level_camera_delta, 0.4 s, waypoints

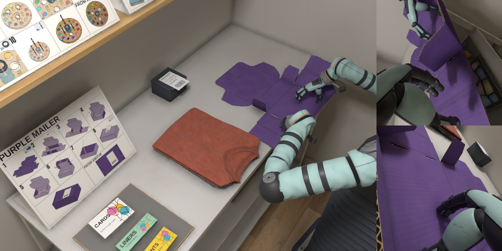R 522 1126 1228, -1 100 1, -100 -1 5, 68, tips 13 0 105, 18 79 106, 3 80 105. L 367 1092 1010, -32 94 13, -29 3 -96, 44, tips 13 -12 104, 18 -68 105, 3 -69 105. Base. Camera 1140, 0 72 69, 100 0 0

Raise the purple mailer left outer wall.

R501506501500500499500t500500500i500501500m500500501 L525510475509523525496t500496500i500503501m500502500 B500500500
